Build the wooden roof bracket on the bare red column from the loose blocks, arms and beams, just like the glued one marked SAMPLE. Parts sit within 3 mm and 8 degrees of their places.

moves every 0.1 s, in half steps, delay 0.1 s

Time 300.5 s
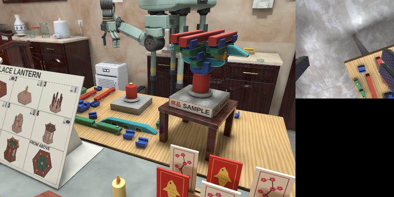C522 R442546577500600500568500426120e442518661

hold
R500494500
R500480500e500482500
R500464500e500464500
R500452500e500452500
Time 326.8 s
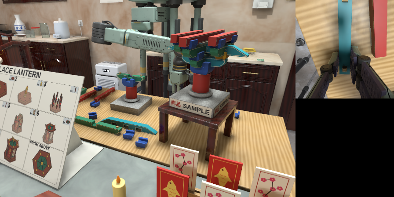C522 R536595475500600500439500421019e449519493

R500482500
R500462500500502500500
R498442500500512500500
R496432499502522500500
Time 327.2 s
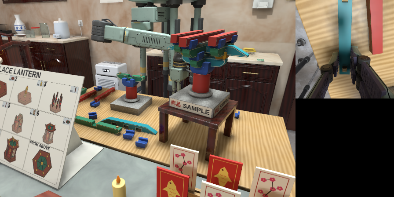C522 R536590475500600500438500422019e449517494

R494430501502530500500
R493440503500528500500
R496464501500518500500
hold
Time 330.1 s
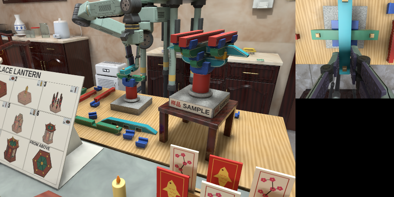C522 R484552483501600500410501544019e415500541

hold
R500500500
R500502500
R500508500
R500514500
R500518500
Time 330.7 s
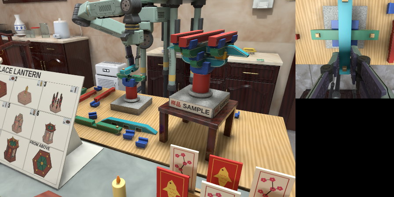C522 R484552483501600500410501544019e415500541

R500520500
R500520500
R500520500
R500518500
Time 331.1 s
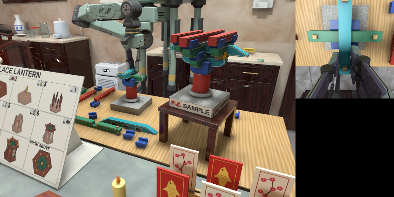C522 R484556483501600500410501544019e414501540

R500516500
R500516500
R500514500
R500508500
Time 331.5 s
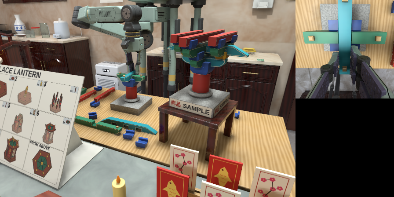C522 R484560483501600500410501543019e414503540

hold
R500500500
hold
R500500500500500500514
R500500500500500500511
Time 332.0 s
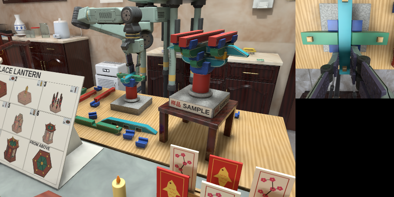C522 R484561483501600500410501543019e414503540

hold
hold
R500498500
R500480500
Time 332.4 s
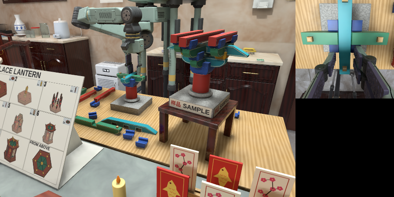C522 R484561483501600500410501543030e414503540

R500458498500498500500
R501440488498486502500
R504438474496474501517
R505454450495466503500
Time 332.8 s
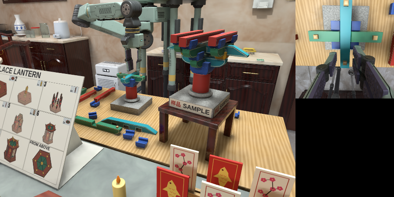C522 R484554482500600499408501540030e415500540

R505478431495462503500
R508498422493462503500e519522443
R507510417492460500500
R508520420492460500500
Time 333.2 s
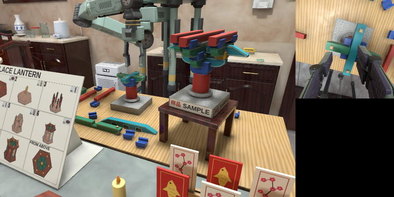C522 R485548469500600496401500516047e419501531

R508524422492462500500
R508528422492462500500
R507532424492462500500
R507534424490462498500
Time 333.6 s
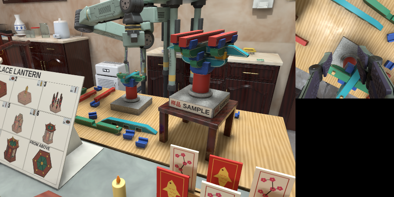C522 R487552453502600491401501488047e423507521

R507534424490462498500
R507534424492462498500
R507534426492462498500
R507534426491462496500
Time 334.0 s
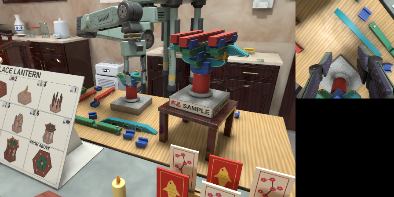C522 R489559436507599487409501458047e428516511

R507534426491462496500
R509536426493462496500
R509536424493462496500
R507536426493462494500
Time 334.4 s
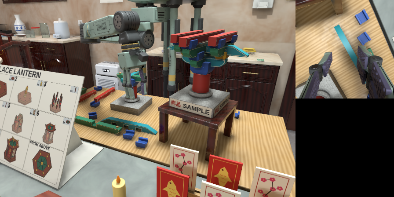C522 R490566421513598486424501436047e434522503

R507538426493460494500
R508538428493462494500
R508542430493462494500
R506550436495462495500
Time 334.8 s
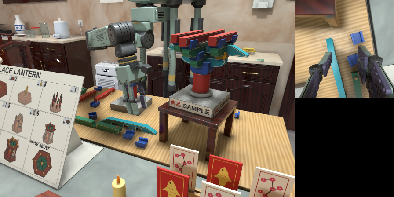C522 R492573408520597487442501419047e442527497

R507556444495464495500
R504556464495472495500
R502548484497484497500
R499530496
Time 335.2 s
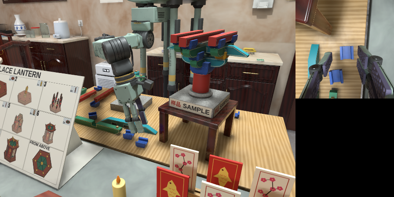C522 R493583397527596490463501407047e453533490

hold
hold
hold
R498514500
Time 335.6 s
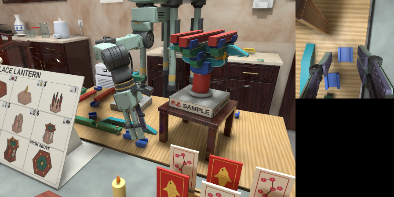C522 R493587396528596490465500406047e453535489

R498528500
R498538500
R500538498
R500532500
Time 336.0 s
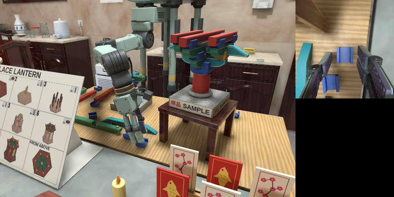C522 R493592396528596490465500406047e453538490

R500522500500500500477
R500512500
hold
R500502500
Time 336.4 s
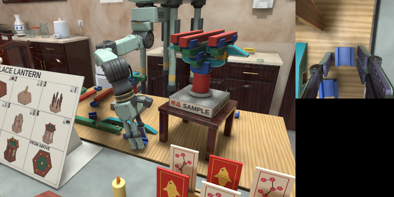C522 R493596396528596490465501406043e453540490

hold
hold
R500498500
R500480500
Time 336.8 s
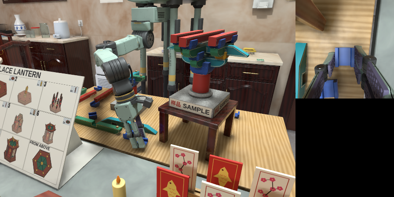C522 R493597396528596490465500406033e453540490

R499456504
R499432520
R497422540500502500500
R495426558
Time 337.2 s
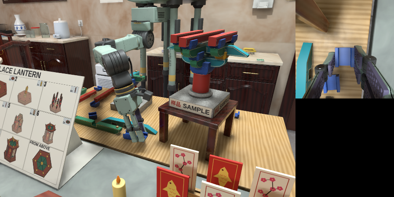C522 R493587399527596490465500406033e448535492

R495438569500502498500
R497464549502502498500
R497486520
R502500502
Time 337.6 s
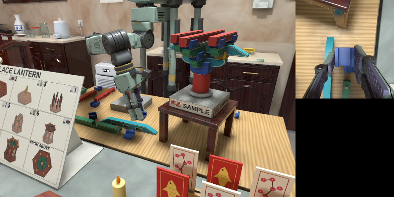C522 R492576409528595489463500407033e439531498

hold
hold
hold
R498490516
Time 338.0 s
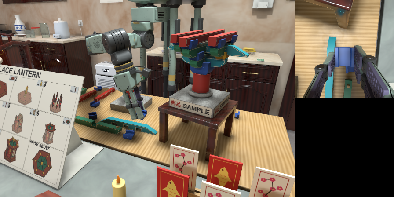C522 R492576409528596490463501407033e440531498

R496478534
R495466556500502500500
R496460573500502500500e451492542
R494454587500504500500
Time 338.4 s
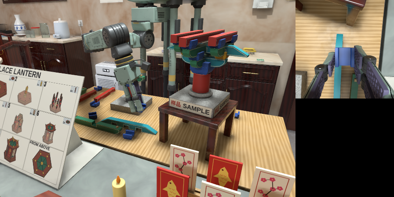C522 R491571419527596488462500407033e432529504

R493448595
R492446597502502498500
R494446597504502499500
R494448599504504501500
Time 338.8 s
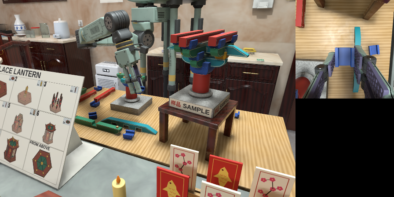C522 R490561436527595487460499408033e423527513

R494448599502504500500
R494450599
R494454597502502498500
R495466595502502498500
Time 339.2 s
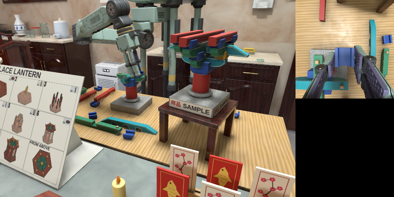C522 R489551456526596487458499409033e415522526

R495484585502502498500
R496510554502502498500
R499528524
R499524506
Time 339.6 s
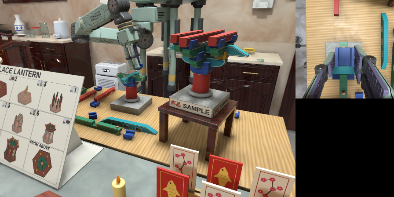C522 R488550471527595487456500410033e410521537

hold
R500500500
hold
R502500498
R512502494
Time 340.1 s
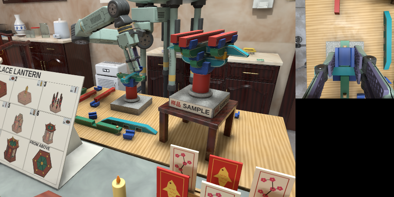C522 R488552471527595487456500410033e409523538

R523504489
R523506489
R514510493
R505514497
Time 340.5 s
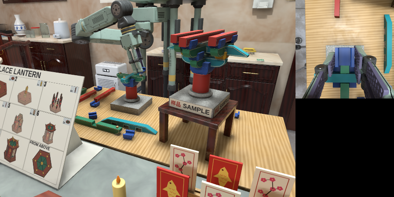C522 R491553469527596488456500410033e411522534

R500516500
R498514500
R498510500
R500506500
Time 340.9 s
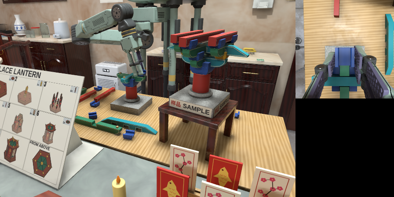C522 R491556469527595487456500410033e411524534

hold
hold
hold
R500500500500500502515
R500500500500500502511
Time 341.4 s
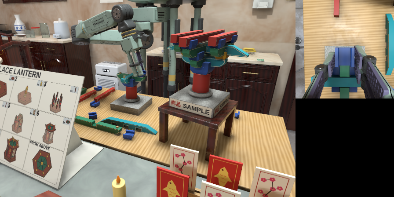C522 R492556469527595487456500410033e411524534

R500500500500500500500
hold
R498488500
R500468500e503490495
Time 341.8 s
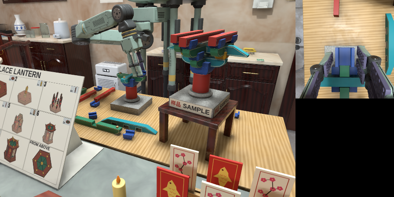C522 R492556469527596487456500410044e411524534

R497452485502498502500
R493448457503496505500
R488464426504494509503
R486490400504494511500
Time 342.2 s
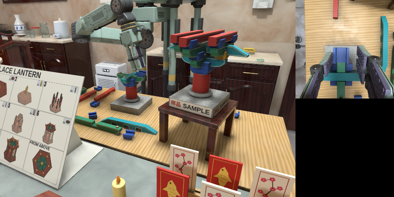C522 R491548465525596488458500409044e413520531

R483514387506494512500
R482528381504494511500
R483534385503492513500
R483538387501492513500
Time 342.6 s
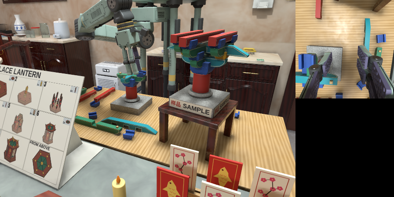C522 R487550441518598494462501407047e427516512

R484548392501494513500
R483562396501494513500
R486576411501494513500
R487590423501492513500
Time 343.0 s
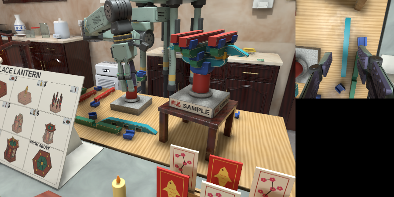C522 R484560419510599498467502405047e441518499

R489600442501492513500
R492606461501494513500
R495594478500496510500
R498574491498496508500
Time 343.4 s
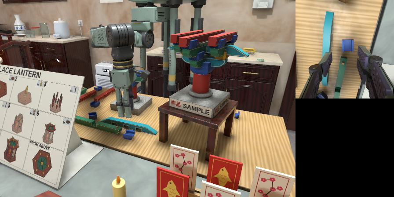C522 R482580409503600501472501404047e449526492

R498548498499498504500
R500524500
R500506500
hold
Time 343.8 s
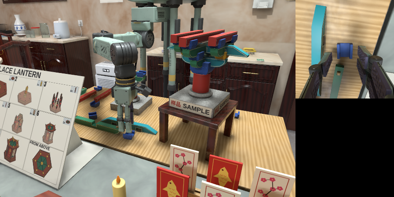C522 R482588408500600501473501404047e449529492

hold
R500512500
R498526500
R498536500
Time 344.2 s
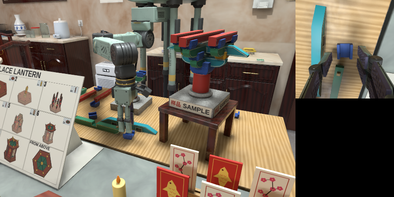C522 R482589408500600500473500404047e449530492

R498534500
R500528500
R502520500500500500477
R500512500
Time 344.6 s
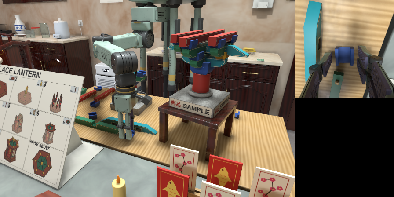C522 R482595408500600501473501404047e449533492

hold
hold
hold
hold
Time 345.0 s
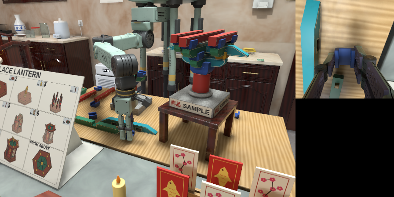C522 R482597408500600501473501404034e449534492

R502496500
R502478500
R499458504
R486436515500502500500
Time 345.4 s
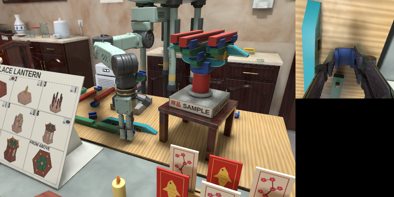C522 R482595408500600500473501404033e449533492

R474424531500504500500
R461426546500504500500
R459444554502504500500
R471468538
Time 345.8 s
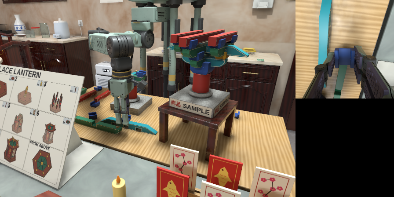C522 R476580415500600499471499404033e439524499

R488488516
hold
hold
R488490516500502500500e485504511
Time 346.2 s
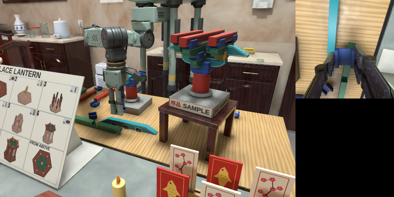C522 R474577418500600501470500405033e437523500

R474480531
R459468552500504498500
R454458567500506498500
R453452581500506500500
